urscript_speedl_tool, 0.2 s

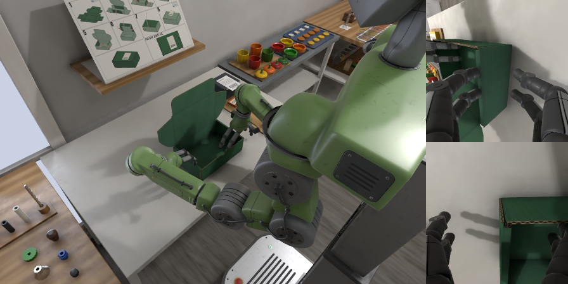R 130 866 840, -6 100 5, -70 0 -71, 126, tips 18 -77 145, 18 87 139, -18 86 139, -18 -77 144. L -78 834 657, 48 73 49, -52 69 -51, 47, tips 18 30 146, 18 -32 147, -18 -32 147, -18 30 147. Base. Camera 1703, 2 72 69, 100 -3 0

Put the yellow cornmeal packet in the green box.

speedl(in_tool([0.000, 0.000, 0.000, 0.00, 0.00, 0.00]), a=5) # right
rq_move(0) # right
set_thumb([0.000, 0.000, -0.008]) # right
set_index([0.000, -0.011, 0.006]) # right
set_middle([0.000, -0.011, 0.006]) # right
set_ring([0.000, 0.000, 0.000]) # right
speedl(in_tool([0.000, 0.000, 0.000, 0.00, 0.00, 0.00]), a=5) # left
rq_move(191) # left
set_thumb([0.000, 0.000, 0.000]) # left
set_index([0.000, 0.007, 0.000]) # left
set_middle([0.000, 0.000, 0.000]) # left
set_ring([0.000, 0.000, 0.000]) # left
set_base([0.000, 0.000, 0.00])
